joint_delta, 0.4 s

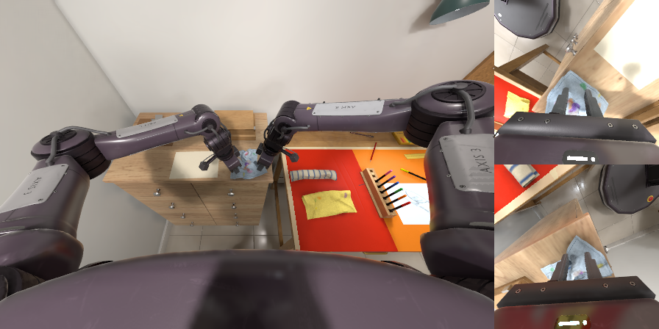R joints 94 26 -117 90 -52 4 88, 518 -61 944, 8 21 -97, -92 39 0, 30. L joints 73 30 -88 91 -70 -15 91, 504 55 943, 12 -19 -97, 82 57 0, 30. Torso joints 830. Base. Head 0 56. Camera 129 0 1529, 56 0 -83, 0 -100 0

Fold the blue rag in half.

R474486494482517486488500 L480490490482523486490500 B500500500 E499500
